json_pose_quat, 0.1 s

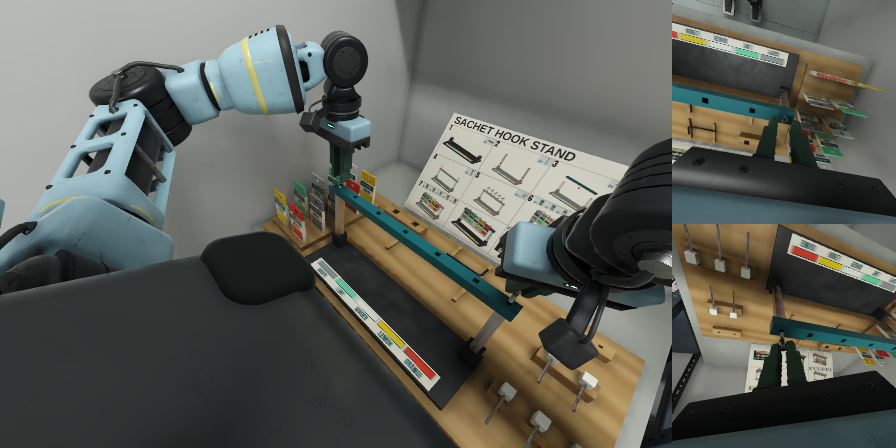R 445 75 1101, 36 21 -91, -49 87 1, 8. L 445 444 1097, 0 1 -100, 0 100 1, 18. Base. Head 51 41. Camera 130 66 1388, 47 58 -66, 78 -63 0
{"right": {"position": [0.445, 0.075, 1.101], "rotation": [0.207, -0.247, 0.945, 0.058], "gripper": 0.008}, "left": {"position": [0.445, 0.444, 1.097], "rotation": [0.002, 0.001, 1.000, 0.003], "gripper": 0.018}, "base": [0.000, 0.000, 0.000], "head": [0.895, 0.723]}

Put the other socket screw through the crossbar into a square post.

{"right": {"position": [0.445, 0.075, 1.096], "rotation": [0.210, -0.250, 0.943, 0.061], "gripper": 0.000}, "left": {"position": [0.446, 0.444, 1.097]}, "head": [0.894, 0.724]}
